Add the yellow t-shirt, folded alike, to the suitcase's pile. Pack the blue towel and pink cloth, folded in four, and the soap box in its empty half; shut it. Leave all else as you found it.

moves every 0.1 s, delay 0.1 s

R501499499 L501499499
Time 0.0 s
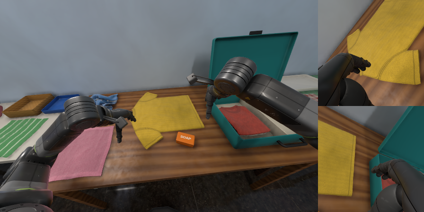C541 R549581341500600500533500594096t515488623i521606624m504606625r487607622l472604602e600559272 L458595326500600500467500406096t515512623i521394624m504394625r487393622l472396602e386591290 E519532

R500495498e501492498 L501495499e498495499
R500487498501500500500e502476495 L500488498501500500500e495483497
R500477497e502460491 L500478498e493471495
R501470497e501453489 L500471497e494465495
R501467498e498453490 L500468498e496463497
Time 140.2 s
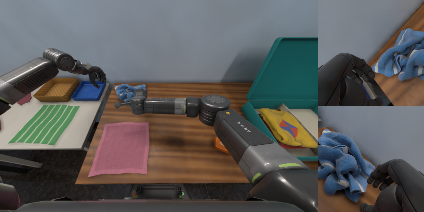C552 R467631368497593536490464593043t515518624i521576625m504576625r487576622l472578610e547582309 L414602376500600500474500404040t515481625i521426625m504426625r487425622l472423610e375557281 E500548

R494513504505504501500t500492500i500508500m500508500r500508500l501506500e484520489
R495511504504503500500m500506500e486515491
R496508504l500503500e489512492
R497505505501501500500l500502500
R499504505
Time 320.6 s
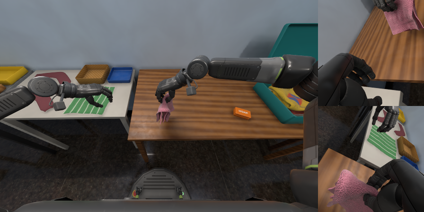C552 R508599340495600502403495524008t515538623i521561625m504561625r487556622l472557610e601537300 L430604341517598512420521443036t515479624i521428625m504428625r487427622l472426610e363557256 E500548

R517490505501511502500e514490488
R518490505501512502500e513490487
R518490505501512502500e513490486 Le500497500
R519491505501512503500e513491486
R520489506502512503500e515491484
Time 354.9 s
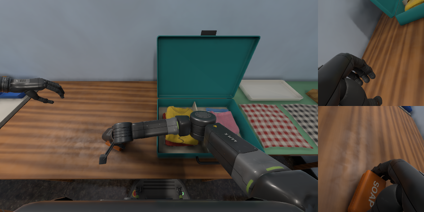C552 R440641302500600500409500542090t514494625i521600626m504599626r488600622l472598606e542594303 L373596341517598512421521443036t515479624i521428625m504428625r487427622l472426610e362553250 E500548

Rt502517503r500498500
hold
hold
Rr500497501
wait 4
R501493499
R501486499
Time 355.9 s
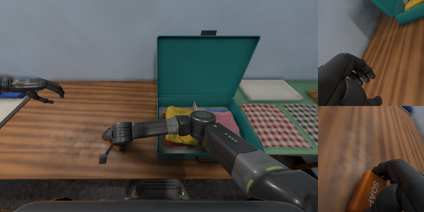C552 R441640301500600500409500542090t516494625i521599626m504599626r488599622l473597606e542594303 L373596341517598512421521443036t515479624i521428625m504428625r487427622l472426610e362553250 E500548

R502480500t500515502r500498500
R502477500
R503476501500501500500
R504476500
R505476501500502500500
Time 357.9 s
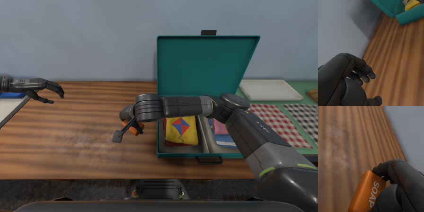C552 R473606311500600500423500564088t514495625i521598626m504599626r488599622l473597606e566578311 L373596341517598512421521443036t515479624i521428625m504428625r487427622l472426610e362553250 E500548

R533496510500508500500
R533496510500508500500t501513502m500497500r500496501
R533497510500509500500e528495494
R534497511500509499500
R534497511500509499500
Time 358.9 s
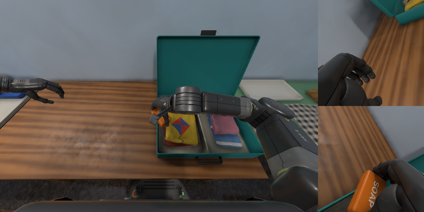C552 R503604321500600500445500584088t515495625i521598626m504598626r488598622l473597606e594576301 L373596341517598512421521443036t515479624i521428625m504428625r487427622l472426610e362554250 E500548

R535498512500510500500
R535498511500510500500
R535498511500510500500
R534499511500510499500e524492484
R534499510500509499500r500497501
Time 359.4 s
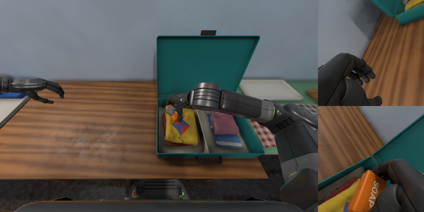C552 R521604327500600500461500592088t515495625i521598626m504598626r488598622l473597606e607574293 L373596341517598512421521443036t515479624i521428625m504428625r487427622l472426610e362554250 E500548

R533499510500509500500
R534499510500509500500
R534500511500509500500
R535501511500510500500
R535502510500510500500
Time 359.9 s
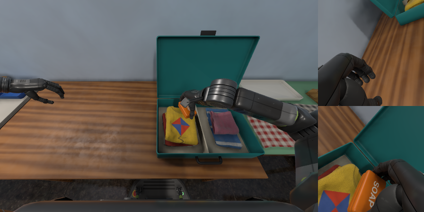C552 R536604332500600500475500597088t515495625i521598626m504598626r488598622l473597606e616572283 L373597341517598512421521443036t515479624i521428625m504428625r487427622l472426610e362554250 E500548

R534503510501510500500
R533504510500509500500
R532505509500509500500
R529505508500508500500
R526506507500507499500
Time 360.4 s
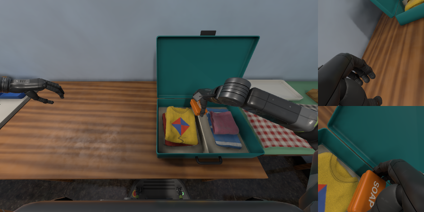C552 R551607337500600500490500599088t515495625i521598626m504598626r488598622l473597606e623570274 L373597341517598512421521443036t515479624i521428625m504428625r487427622l472426610e362554250 E500548

R524506507500506499500
R521506506501505500500
R518507504501504500500
R515508503500503500500
R511508502500503500500
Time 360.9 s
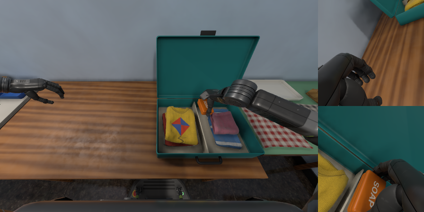C552 R560610340500600500498500600088t515495625i521598626m504598626r488598622l473597606e626570269 L373597341517598512421521443036t515479624i521428625m504428625r487427622l472426610e362554250 E500548

R509510502
R507514501500502500500
R506517501e502501496
R505520500
R505519500
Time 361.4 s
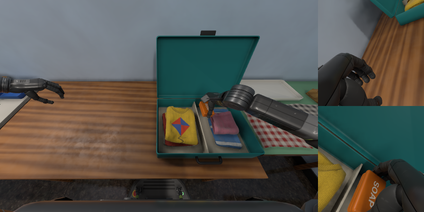C552 R563619340500600500500500600088t515495625i521598626m504598626r488598622l473597606e626570267 L373597341517598512421521443036t515479624i521428625m504428625r487427622l472426610e362554250 E500548

R504518499
R503510500
R501504500
hold
hold
hold
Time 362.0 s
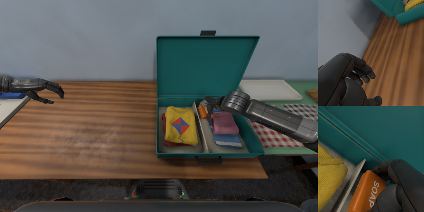C552 R564623340500600500500500600088t515495625i521598626m504598626r488598622l473597606e627572266 L373597341517598512421521443036t515479624i521428625m504428625r487427622l472426610e362554250 E500548

R501500499
R500502499500501500500
R500504499
R500506500
R501507500
R500508500
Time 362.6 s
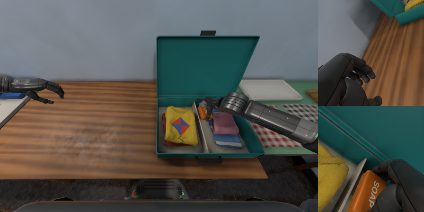C552 R564625340500600500501500600088t515495625i521598626m504598626r488598622l473597606e626573266 L373597341517598512421521443036t515479624i521428625m504428625r487427622l472426610e362554250 E500548

R500509499500501501500
R500509500
R501510500
R501510500
R501511499
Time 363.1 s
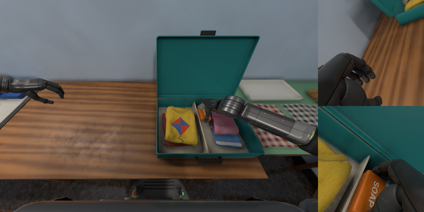C552 R564630340500600500502501600088t515495625i521598626m504598626r488598622l473597606e626575266 L373597341517598512421521443036t515479624i521428625m504428625r487427622l472426610e362554250 E500548

R501510499
R501511499
R501511500
R500510500
R500509500
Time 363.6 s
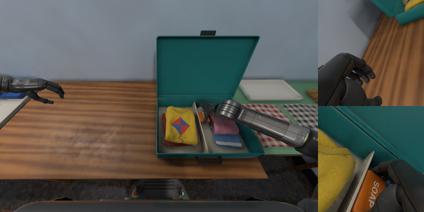C552 R564635340500600500502500600088t515495625i521598626m504598626r488598622l473597606e625577266 L373597341517598512421521443036t515479624i521428625m504428625r487427622l472426610e362554250 E500548

R500508499
R501507500
R501505500
R501504500
hold
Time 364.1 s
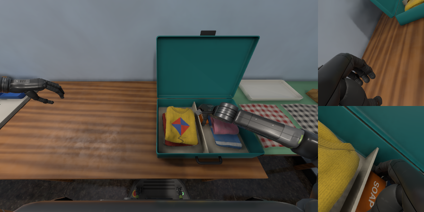C552 R564639340500600500502500600088t515495625i521598626m504598626r488598622l473597606e624579266 L373597341517598512421521443036t515479624i521428625m504428625r487427622l472426610e362554250 E500548

hold
hold
R501500499t500510502i500493502m500498501r499498500
R501501500t500503501i500498501m500499501r500499500
Rt500499500i500501500m500501500r500501500
Rr500502500l500501499
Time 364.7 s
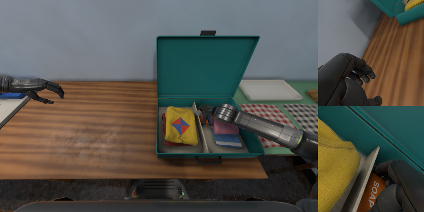C552 R564640341500600500502500600092t515492624i521599626m504599626r488599622l473597606e624579266 L373597341517598512421521443036t515479624i521428625m504428625r487427622l472426610e362554250 E500548

Rt500501500i500501500m500503499r500502500l500502499
Rt500499500i500501500m500503500r500503500l500503498
Ri500501500
Ri500501500
hold
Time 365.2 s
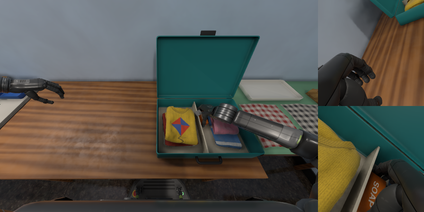C552 R564640341500600500502500600096t515491624i521603625m504602626r487602622l473596606e624579266 L373597341517598512421521443036t515479624i521428625m504428625r487427622l472426610e362554250 E500548

Rt500499500i500501500m500502500r500502500l499505498
Rt500498500i500503499m500504500r500504500l499506497
Rt500497499i500503499m500503499l499507497
Rm500502499l499505497
Rt500499500i500501500
Rr500501499l500502499
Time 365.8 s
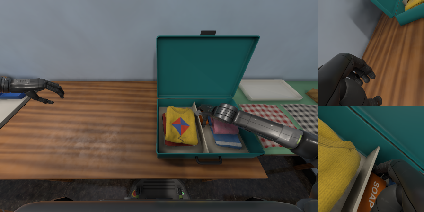C552 R564640340500600500502500600096t515488623i521606624m504606625r487606622l472604602e624579266 L373597341517598512421521443036t515479624i521428625m504428625r487427622l472426610e362554250 E500548

hold
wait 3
R500499499
R500496499
R501492499
R501488500
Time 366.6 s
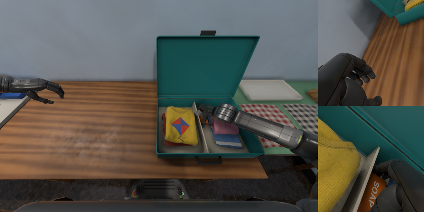C552 R564638340500600500502500600096t515488623i521606624m504606625r487607621l472605602e625579266 L373597341517598512421521443036t515479624i521428625m504428625r487427622l472426610e362554250 E500548

R501486500
R501484500
R501482500
R500481500e502491503
R501480500i500499500e502490503
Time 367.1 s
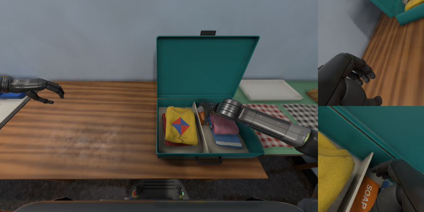C552 R564630340500600500502500600096t515488623i521606624m504606625r487607621l472605602e625575266 L373596341517598512421521443036t515479624i521428625m504428625r487427622l472426610e362553250 E500548

R501479499
R501478499t500501500i500499500m500499500r500498500l500499501
R502477499501500500500
R502476499t500503501i500497501m500496500r500496500l500498501
R503475498m500497500
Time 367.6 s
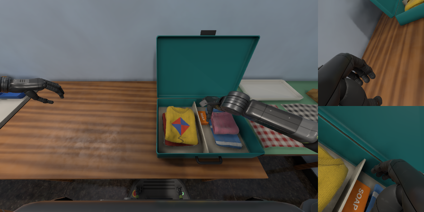C552 R564620340500600501502499600096t515490623i521604624m504605625r487604621l472603603e627571266 L373596341517598512421521443036t515479624i521428625m504428625r487427622l472426610e362554250 E500548

R504475498501499500500t500504501i500496501m500497500r500497500
R505474498t500504501i500497501m500499500r500497500l500498501
R506474498502499500500t500508501i500495501m500498500r500495500l500496502
R506474498t500503500i500496500m500495500l500499501
R506474498t500503500i500499500m500498500r500496500l500497502
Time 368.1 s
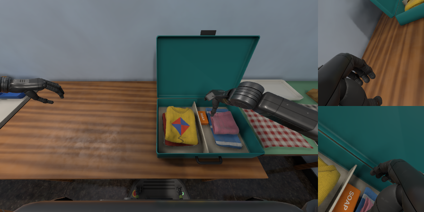C552 R566608339500600503501497600086t515498625i521597626m504600625r487598621l472600605e629567264 L373596341517598512421521443036t515479624i521428625m504428625r487427622l472426610e362554250 E500548

R506474499501500500500t500499499i500501499m500498500l500502499
R507474499t500503499i500496499m500495500r500496500l500498501
R508475499501500500500t500503500i500496500l500496502
R509475500t500504500i500495500m500495500r500496500
R510477500501500500500t500504500m500499500l500496502
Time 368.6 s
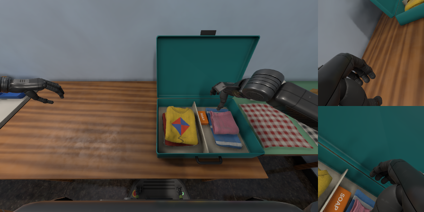C552 R569596339500600504501496600078t515501624i521593625m504594625r488593621l472596607e630562263 L373596341517598512421521443036t515479624i521428625m504428625r487427622l472426610e362554250 E500548

R510477500t500508500i500495500m500499500r500497500l500496502
R511478499501500500500t500501500i500499500
R511478500t500505500i500496500m500497500r500497500l500497501
R511481500t500501500i500498500
R510482500i500497500m500495500r500497500l500499500
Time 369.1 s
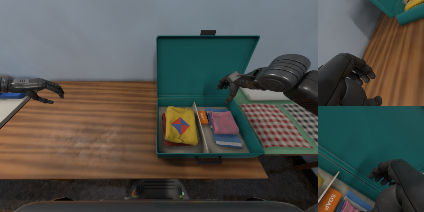C552 R574586339500600506501494600067t515507624i521588625m504591625r488589621l472589609e631559261 L373596341517598512421521443036t515479624i521428625m504428625r487427622l472426610e362554250 E500548

R510483500501500500500t500502500m500499500e503491494
R509484500t500507500i500496500m500499500r500498500l500500499
R509486499t500499500i500499500
R508488499t500504500i500496500m500497500r500498500l499502499
R508489500t500498500i500499500m500495500
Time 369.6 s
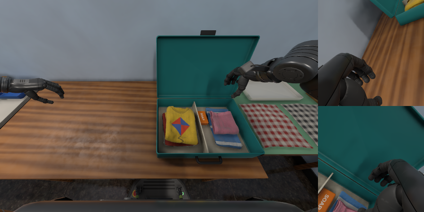C552 R578579339500600506501494600061t515510625i521584625m504588625r488586621l473584611e632556258 L373596341517598512421521443036t515479624i521428625m504428625r487427622l472426610e362554250 E500548

R506490500m500496500
R504494500i500501500
hold
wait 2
R500496500501500501500
R499492500502500501500t500501500i500499500l499504499
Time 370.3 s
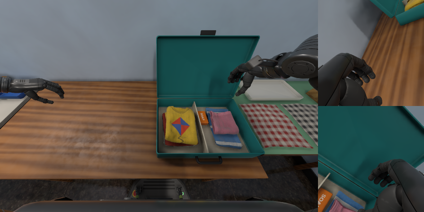C552 R579576339500600507501493600060t515509624i521584625m504584625r488585621l473584611e632555258 L373596341517598512421521443036t515479624i521428625m504428625r487427622l472426610e362554250 E500548

R498488501502500501500i501500500m500499500l499503499
R498487501502500501500t500501500i500499500m499500500r500499500l500504499
R498486502502500502500m500499500l500501499
R498486502502499502500m500500501r500499500l500503499
R497485503502499502500t500505500i500497500m500499500l500499499
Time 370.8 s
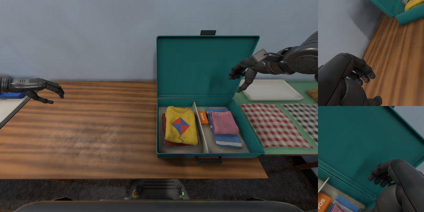C552 R578570340498599510501490599058t515510625i521583625m504584625r488584621l473586610e632555259 L373596341517598512421521443036t515479624i521428625m504428625r487427622l472426610e362554250 E500548

R496483503503500502500t500502500i500499500m500498500r500499500l500500499
R496482504503500503500t500505500i500497500l500498500
R496482505503500503500t500499500i500499500m501500500r500498500
R496482506503499503500t500499500i500501500m500499500
R495480507503499503500t500499500i500501500l500498500
